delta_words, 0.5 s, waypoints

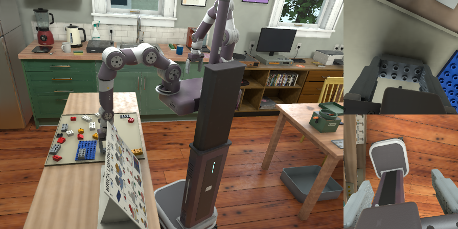R 197 563 1616, 0 100 0, 84 0 54, 94. L -274 841 1053, -1 100 0, -91 -1 -41, 62. Base. Camera 866, 4 50 87, 100 -8 0

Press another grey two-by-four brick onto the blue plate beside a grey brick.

R right 0 L left 8 up 19 away 3 cw 6 close 10 B500500500
